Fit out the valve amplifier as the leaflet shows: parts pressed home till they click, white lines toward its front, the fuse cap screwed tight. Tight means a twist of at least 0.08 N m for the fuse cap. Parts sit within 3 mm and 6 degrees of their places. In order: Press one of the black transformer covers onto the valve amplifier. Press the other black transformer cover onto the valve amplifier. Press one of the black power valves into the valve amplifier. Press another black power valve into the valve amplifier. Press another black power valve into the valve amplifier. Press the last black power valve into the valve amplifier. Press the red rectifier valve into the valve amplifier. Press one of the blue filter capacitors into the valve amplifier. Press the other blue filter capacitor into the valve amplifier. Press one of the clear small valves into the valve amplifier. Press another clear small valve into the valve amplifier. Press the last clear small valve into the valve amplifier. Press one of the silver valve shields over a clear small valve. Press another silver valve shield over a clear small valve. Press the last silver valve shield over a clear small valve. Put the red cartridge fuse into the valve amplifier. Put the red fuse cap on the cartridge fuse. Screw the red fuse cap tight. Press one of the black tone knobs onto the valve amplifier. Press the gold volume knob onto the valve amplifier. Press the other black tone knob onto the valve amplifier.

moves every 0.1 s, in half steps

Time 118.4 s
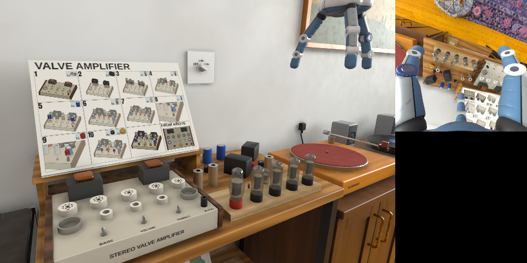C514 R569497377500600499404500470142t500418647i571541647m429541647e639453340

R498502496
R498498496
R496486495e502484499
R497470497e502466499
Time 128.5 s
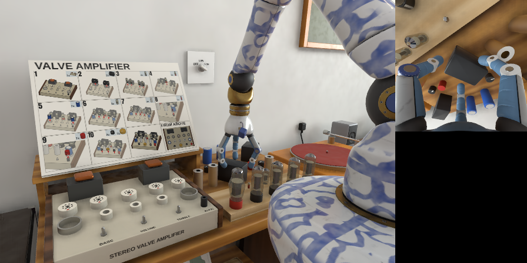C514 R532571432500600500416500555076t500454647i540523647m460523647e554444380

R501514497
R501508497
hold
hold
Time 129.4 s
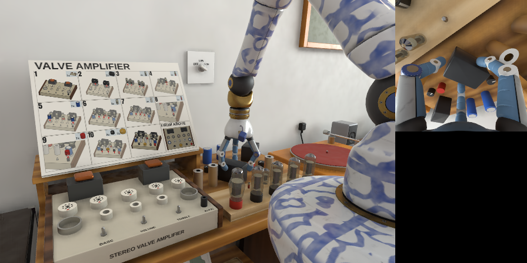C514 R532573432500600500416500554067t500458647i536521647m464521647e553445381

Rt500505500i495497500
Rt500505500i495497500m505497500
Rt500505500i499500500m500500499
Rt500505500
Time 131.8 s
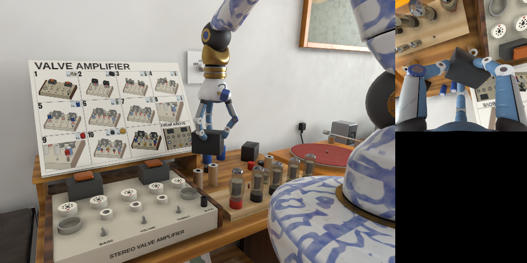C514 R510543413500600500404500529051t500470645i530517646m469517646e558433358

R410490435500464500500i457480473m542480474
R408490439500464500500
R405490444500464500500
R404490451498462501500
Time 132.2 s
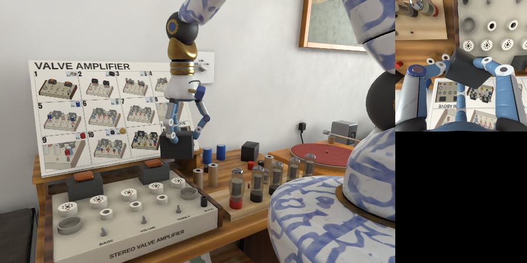C514 R489541400501600500400501501051t500470645i530517646m469518646e550435357

R399490455499462503500
R398490462501464502500
R397490467501464502500e417558524
R396490469501464502500
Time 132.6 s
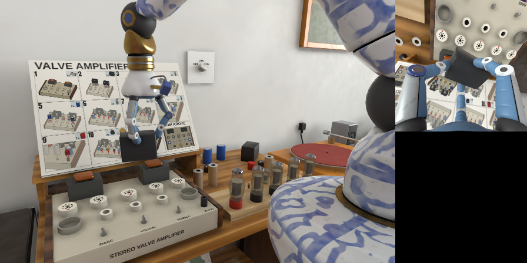C514 R466539392501600500404501473051t500470645i530517646m469518646e538442358

R397490471501466502500
R402494473499474503500t500528487m543480474
R412498476501482502500
R433510480501488502500
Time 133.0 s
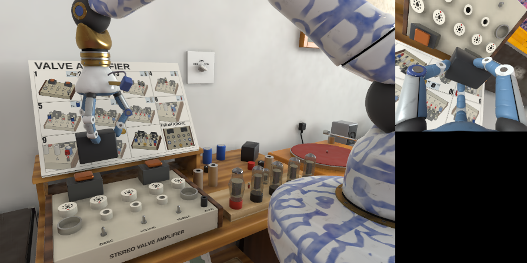C514 R444537387501600500412501453051t500470645i530517646m470518646e523455359

R457524485
R480528493
R497524497t500527487i456480472m544480473
R503514497
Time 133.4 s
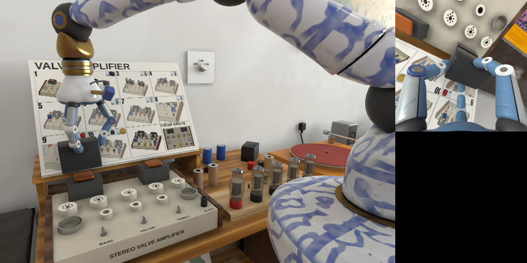C514 R438542385501600500413501451051t500470645i530517646m470518646e517461360

R506506498
hold
hold
hold
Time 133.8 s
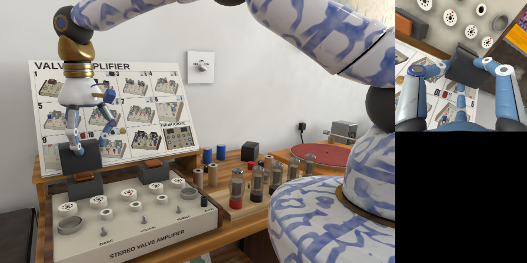C514 R438543385500600500413500451051t500470645i530517646m470518646e517461360

hold
R507502495502500506500
R510506494503500507500
R510514494502500506500
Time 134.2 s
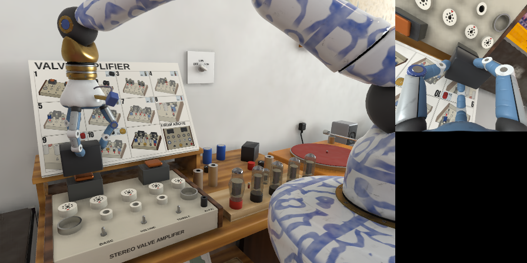C514 R439544385497600501413498451051t500470645i530517646m470518646e519459359

R505522496
R501522497t500526488i455481472
R503516497
R505510496
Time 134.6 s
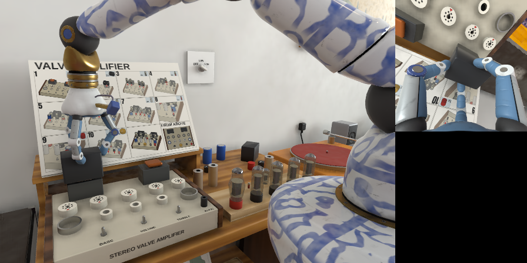C514 R439548385497600501413498451051t500470645i530518646m469518646e519459359

hold
hold
R503500497
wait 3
R503502497498498501500t500525489m544481473
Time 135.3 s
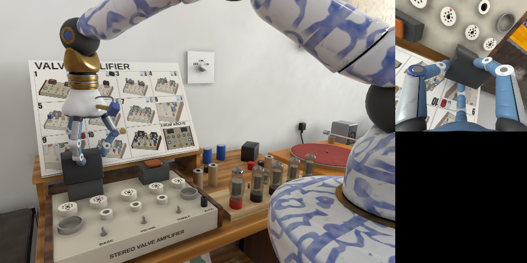C514 R439548385497600501413498451051t500470645i530518646m469518646e519459359

R504506498
R504510498
R505510496
R505506496
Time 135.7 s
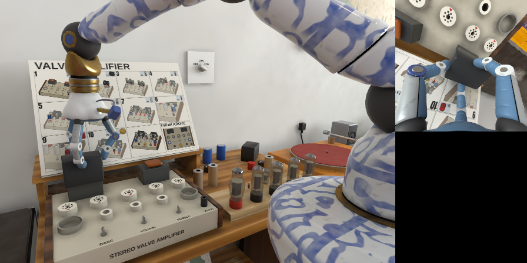C514 R439550385496600500413497451051t500470645i530518646m470518646e518460360

R503502497
hold
hold
R503514497
R503528497
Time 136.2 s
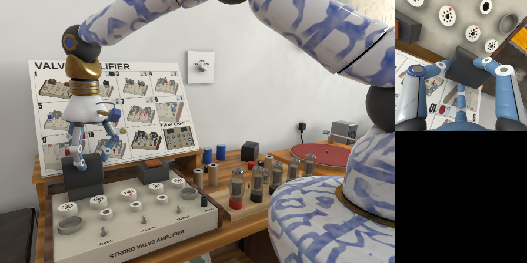C514 R439553385496600500413497451051t500470645i530518646m470518646e518460360

R503532497
R504530498
R504526498t500524490i455482472m545482473
R503520497
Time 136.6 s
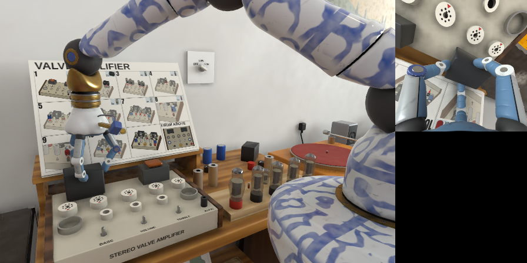C514 R439559385497600500413497451051t500470645i530518646m470518646e516463361

R503518497
R503518497i456483473m544482474
R503522497
R503526497
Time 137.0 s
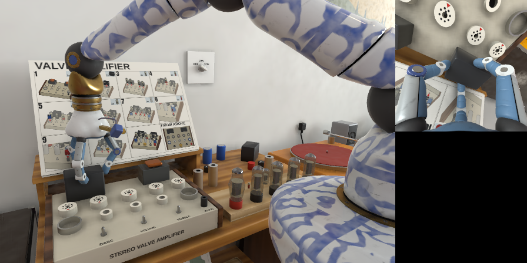C514 R439560385495600501413496451051t500470645i530518645m470518646e516463361

R503526497t500529486i460477475m540476475
R503524497499500498500
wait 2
R503508497
R503494497
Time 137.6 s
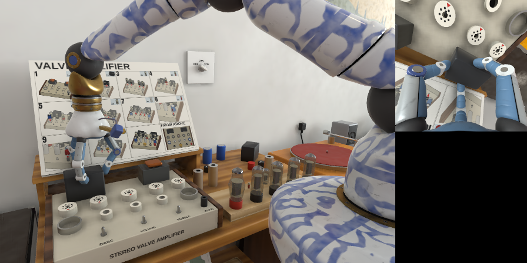C514 R439560385496600500413497450051t500470645i530517645m469517646e516463361

R503494497
R503494497
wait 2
Rt500516494i477488491m523487491
Rt500501500i499500500m501500500
